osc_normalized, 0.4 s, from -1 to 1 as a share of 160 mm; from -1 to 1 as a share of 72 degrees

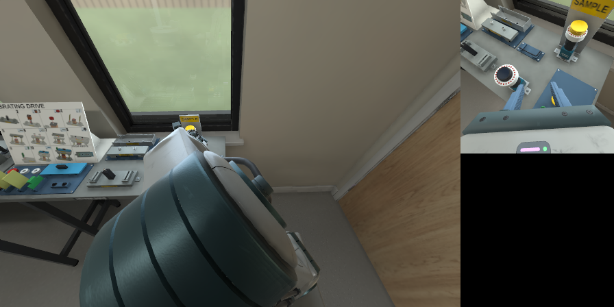R 442 316 947, 51 38 -77, 58 -81 -1, 55. Base. Camera 3 146 1420, 69 -5 -73, -7 -100 0

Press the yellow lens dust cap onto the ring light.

[0.024, -0.338, -0.409, -0.005, 0.000, -0.031, 0.01, 0.000, 0.000, 0.000]
